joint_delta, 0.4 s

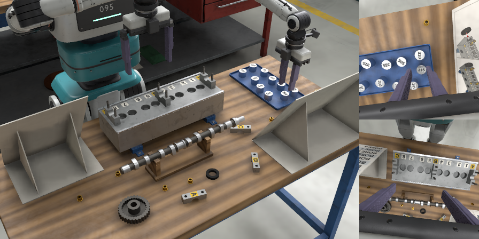R joints 117 9 -88 92 -63 94 -95, 372 26 294, 0 0 -100, 0 100 0, 128. L joints 92 74 -103 71 94 -80 -93, 448 567 67, -1 0 -100, 100 0 -1, 40. Torso joints 375. Base. Camera 1396 -513 995, -66 42 -62, 54 84 0

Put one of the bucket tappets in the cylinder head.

R501500501499501501499500 L493486489501506520513500 T499 B500500500
